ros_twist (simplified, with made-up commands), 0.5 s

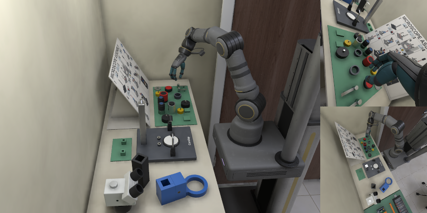R 322 -311 926, 0 0 -100, 82 57 0, 22, tips 13 22 104, 20 57 105, 5 57 105. Base. Camera 469 915 1597, -4 -82 -57, -100 6 -2

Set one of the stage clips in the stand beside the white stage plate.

twist: {linear: {x: -0.022, y: -0.101, z: -0.087}, angular: {x: 0.00, y: 0.00, z: 0.00}}
gripper: {position: 0.023}
thumb: {thumb_x: 0.000, thumb_y: 0.000, thumb_z: 0.000}
index: {index_x: 0.000, index_y: 0.000, index_z: 0.000}
middle: {middle_x: 0.000, middle_y: 0.000, middle_z: 0.000}
cmd_vel: {linear: {x: 0.000, y: 0.000}, angular: {z: 0.000}}
